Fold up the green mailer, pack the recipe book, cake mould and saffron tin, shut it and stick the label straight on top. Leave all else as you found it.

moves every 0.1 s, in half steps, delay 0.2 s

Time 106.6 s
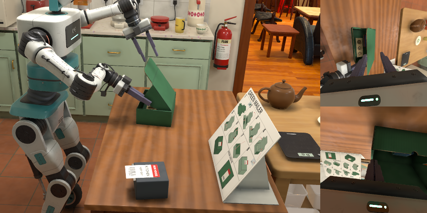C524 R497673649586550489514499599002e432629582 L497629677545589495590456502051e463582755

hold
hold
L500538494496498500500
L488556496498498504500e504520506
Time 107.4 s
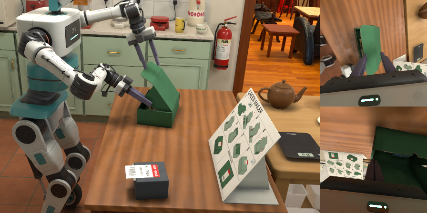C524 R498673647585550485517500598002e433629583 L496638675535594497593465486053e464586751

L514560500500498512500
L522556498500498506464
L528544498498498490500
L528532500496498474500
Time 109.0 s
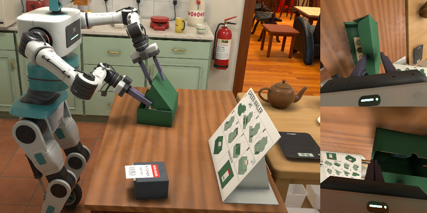C524 R497673648585551487515500599002e433629583 L504655673543590495589456489053e465594751

L478506502502500534500
L492502500500500512500
hold
L500502500500500500497
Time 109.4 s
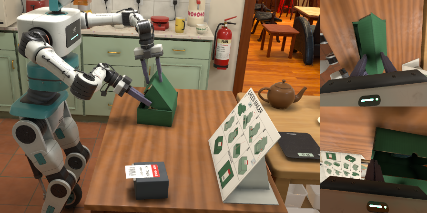C524 R497673649585551488514500599002e433629583 L500656673521598497597479488053e466595747

L500502500500500498509
hold
R500496500 L500502500500500500500
hold
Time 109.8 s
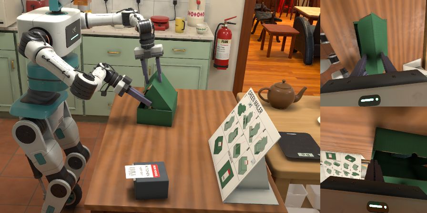C524 R497673649585551488514500599002e433629583 L500656673521598497597479488051e466595747

hold
hold
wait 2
R500496500502500496528
hold
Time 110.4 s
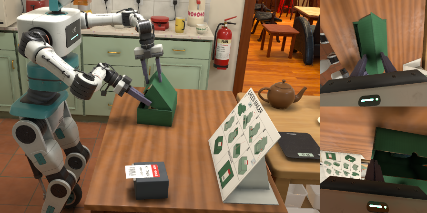C524 R497673649585551488514500599002e433629583 L500656673521598497597479488052e466595747

hold
L500502500
hold
hold
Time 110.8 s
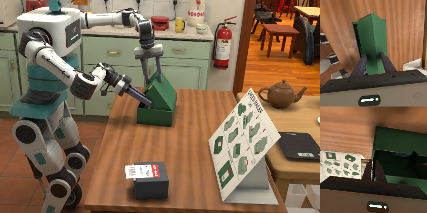C524 R497672649586550488514499599023e433629582 L500656673521598497597479488052e466595747

R490504502500500508500
R474504506500502522500
R460502506502502528500
R452506504504500526500
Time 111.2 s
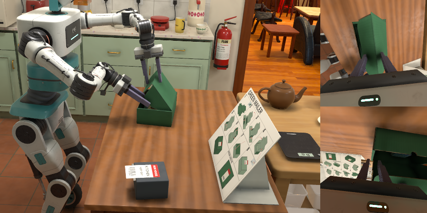C524 R496673649584554488514499599030e433629582 L500656673521598497597479488052e466595747

R458504482502500520500e490486478
R472498450502500514500e470476452
R482486422502500510500e446466426 L498508500500502500500
R486474404502500510500e428458418 L496520502500504500500
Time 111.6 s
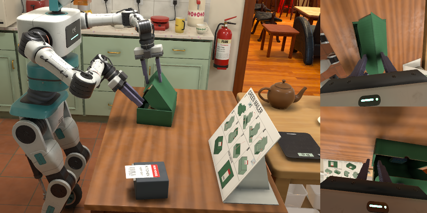C524 R486673647573568489515500599030e432627581 L500656673521598497597479488052e466595747

R490474392492492506500e410454414 L492532502500504500500
R495488380474476498500e388454416 L488538504
R495498372460464494500 L488540504
R493500368456462492500 L490538504
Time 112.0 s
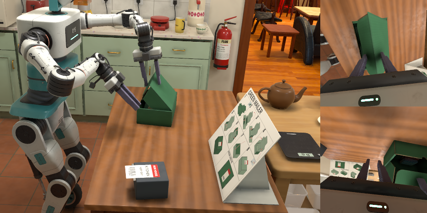C524 R484668625570571490510505599030e417618563 L498660673521598497597479486053e466597748

R485500370456462492500 L492536502
R475500374456462492500 L494534502
R473500376458460492500 L492532502
R477500376458460492500 L494530502
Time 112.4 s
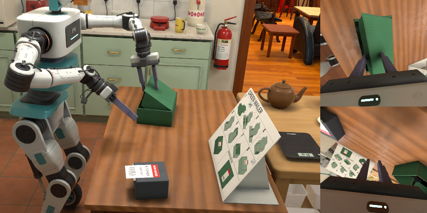C524 R481668596577563489483537591030e386610549 L496667674521598497597478486053e466600750

R483500376456462492500 L490528504502500506500
R485500376456462492500 L480524504502500514500
R485498376458460492500 L476524506504500520500
R483498378458460492500 L480526504504500522500
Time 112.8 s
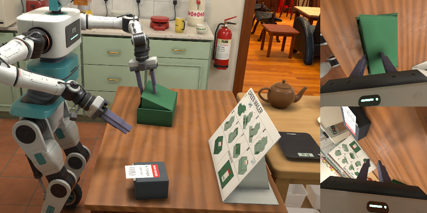C524 R477668569583555494462565565030e358601549 L494672674519598497597481486053e466603750

R485498378458460492500 L486528502504500522500
R485498378458462492500e508498498 L490530500502500520500
R486500386460464492500 L492526500502500512500
R486500400464468492500 L496522502
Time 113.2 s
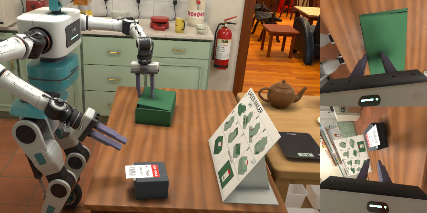C524 R473668541587549503452583527030e351596551 L490677675504600499599496485052e466607748

R488500426474476496500 L510498504498500502500e500494504
R494498456484488498500 L530460510496500502500e500476512
R500500480492496498500 L556442518492500500477e502470514
R500500492 L576456526490500500500
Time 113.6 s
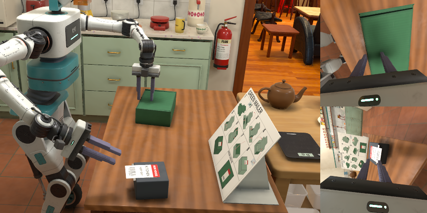C524 R471668522587547511453588497030e356599550 L491679675500600499599500485052e466608747

R500500498500500500500 L590470528488500500462
L596474530486500498500
L588478528486500498478
L578482524488500498500
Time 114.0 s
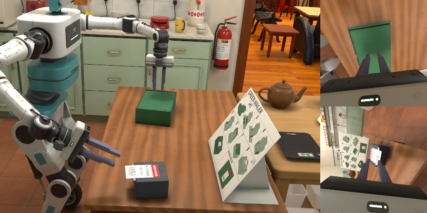C524 R470668520588547511453588494030e357600550 L508669681500600491599499485018e466604749

L558488518492500498495
L534492510496500498500
L516496504
L506498502
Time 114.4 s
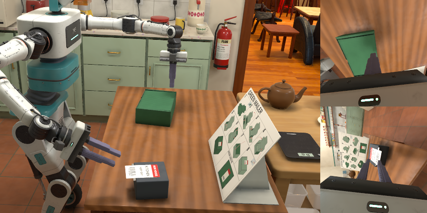C524 R471668520588547511453588494030e357600550 L523666686500599483599497485000e466604747

hold
hold
hold
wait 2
R502502500
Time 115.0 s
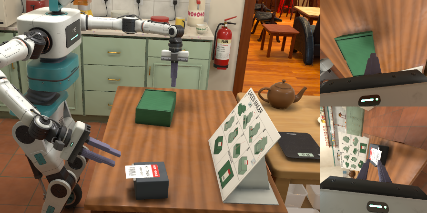C524 R471668520588547511453588494030e357600550 L524665686501598483599497485000e466604746

hold
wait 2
R518536498
R536568496500498500500
R538556496
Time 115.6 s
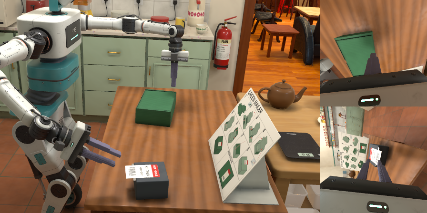C524 R471669520588547511453588494030e357600550 L524665686501598483599497485000e466604746

R530528500
R524514504
R524512504500500500470
R514508500
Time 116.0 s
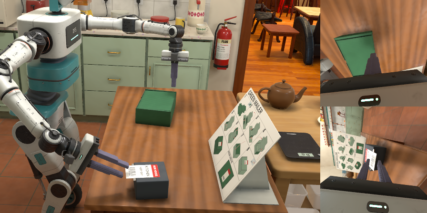C524 R478679520588547512454588494030e368606548 L524665686501598483599497485000e466604746

R504502500
hold
hold
hold
